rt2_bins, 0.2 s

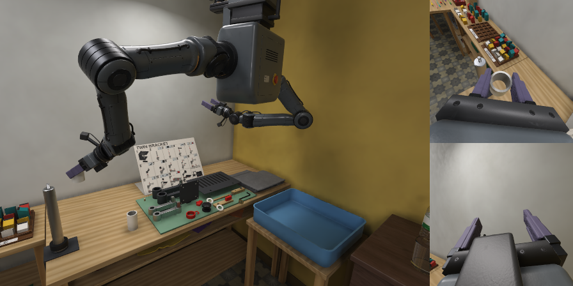R 376 -237 1286, 92 8 39, 6 -100 6, 94. L 446 526 1064, 73 42 -55, 50 -87 -1, 43. Base. Camera -407 881 1394, 53 -81 -26, -83 -55 2

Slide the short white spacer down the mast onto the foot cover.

0 128 128 128 128 128 128 0 131 160 145 128 128 136 154 128 128 128
